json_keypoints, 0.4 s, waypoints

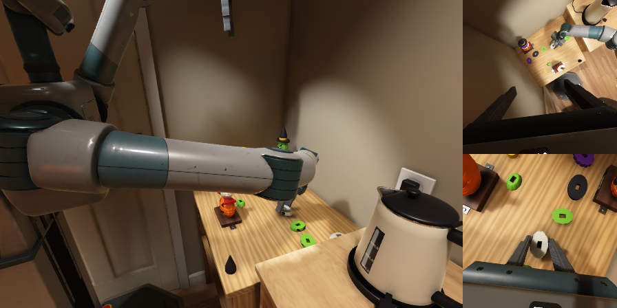R 729 -70 30, -7 30 -95, 97 23 0, 50. L 613 180 713, 6 -3 -100, -48 -88 0, 128. Base. Camera 253 -659 577, 36 85 -38, 92 -40 -3
{"right": {"points": [737.1, -106.1, 144.1, 694.9, -78.4, 29.8, 762.6, -62.5, 29.8]}, "left": {"points": [605.5, 184.0, 832.5, 577.5, 115.0, 712.8, 648.3, 245.0, 712.8]}, "base": [0.0, 0.0, 0.000]}

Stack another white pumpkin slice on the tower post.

{"right": {"points": [666.3, -79.1, 289.9, 630.2, -46.6, 175.6, 694.2, -39.9, 175.4]}, "left": {"points": [604.9, 183.7, 833.0, 576.8, 114.8, 713.3, 647.6, 244.7, 713.2]}, "base": [-0.1, 0.0, 0.000]}
